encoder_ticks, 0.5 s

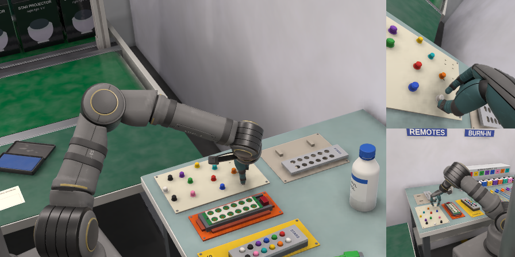R joints 133 -51 113 99 92 72 -105, 533 82 23, 1 2 -100, 58 81 2, 8, tips 13 25 104, 13 54 106, 6 36 62. Torso joints 495. Base. Camera -159 -921 965, 41 73 -55, 84 -53 -8
3559,1468,3333,3179,3094,2863,852,8,13,25,104,13,54,106,6,36,62,495,0,0,2048

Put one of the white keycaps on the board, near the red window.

3561,1460,3342,3185,3105,2857,841,5,12,28,104,13,50,106,6,36,61,495,0,0,2048
